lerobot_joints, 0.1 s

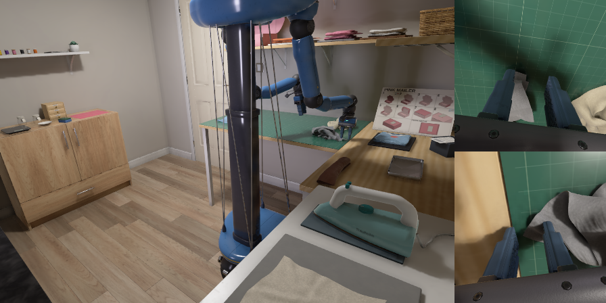R joints 19 10 77 1 -88 -25, 473 -346 824, -1 2 -100, -10 99 2, 34. L joints -30 16 90 6 -96 -60, 488 -47 942, 9 -17 -98, 100 -1 9, 40. Torso joints 787. Base. Camera -1204 -838 1380, 70 62 -36, 64 -76 -6
{"right_j1.pos": 18.9, "right_j2.pos": 10.4, "right_j3.pos": 76.6, "right_j4.pos": 1.1, "right_j5.pos": -87.9, "right_j6.pos": -24.7, "right_grip.pos": 36, "left_j1.pos": -29.9, "left_j2.pos": 15.5, "left_j3.pos": 90.1, "left_j4.pos": 6.2, "left_j5.pos": -96.3, "left_j6.pos": -59.7, "left_grip.pos": 42, "t1.pos": 786.9, "forward.pos": 0.0, "left.pos": 0.0, "turn_left.pos": 0.0}

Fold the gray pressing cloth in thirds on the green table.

{"right_j1.pos": 19.2, "right_j2.pos": 11.1, "right_j3.pos": 73.5, "right_j4.pos": 1.5, "right_j5.pos": -85.7, "right_j6.pos": -25.0, "right_grip.pos": 36, "left_j1.pos": -29.9, "left_j2.pos": 15.6, "left_j3.pos": 89.9, "left_j4.pos": 6.3, "left_j5.pos": -96.2, "left_j6.pos": -59.7, "left_grip.pos": 42, "t1.pos": 786.9, "forward.pos": 0.0, "left.pos": -0.1, "turn_left.pos": 0.0}
